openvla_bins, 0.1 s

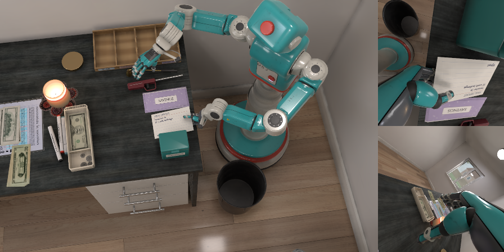R -150 -181 1461, -31 62 72, -67 40 -62, 63, tips 10 -8 81, 14 69 82, 2 70 83, -8 70 80, -18 69 68. L -9 -27 1614, -93 -10 36, -27 -48 -83, 16, tips 10 -17 82, 14 -44 82, 2 -43 83, -8 -43 80, -18 -42 72. Camera 2253, 0 -39 -92

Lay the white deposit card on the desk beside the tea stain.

128 128 128 128 128 128 255 128 128 128 128 128 128 128 128 128 128 128 128 128 128 128 128 128 128 128 128 128 63 128 128 128 128 128 128 128 128 128 128 128 128 128 128 128
